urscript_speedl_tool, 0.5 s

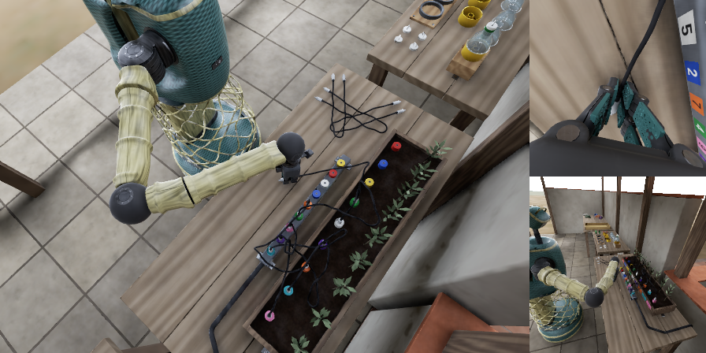R 32 1080 477, 0 100 0, 17 0 -99, 11. Camera 1100, -5 91 41, 100 5 0

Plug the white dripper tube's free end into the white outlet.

speedl(in_tool([0.022, -0.006, -0.151, -0.01, 0.15, 0.34]), a=5)
rq_move(255)
